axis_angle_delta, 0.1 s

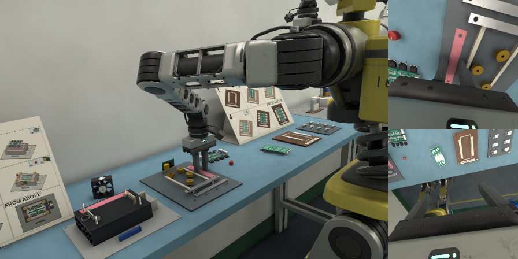R 298 -286 362, 0 0 -100, 0 -100 0, 110. L 449 113 18, 0 0 -100, 1 100 0, 25. Base. Camera -232 709 428, 73 -62 -28, -66 -75 -7

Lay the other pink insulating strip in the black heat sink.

right position: 0.0 0.0 0.0
left position: 0.0 0.0 -0.1; gripper: 1.4
base: 0.0 0.0 0.0
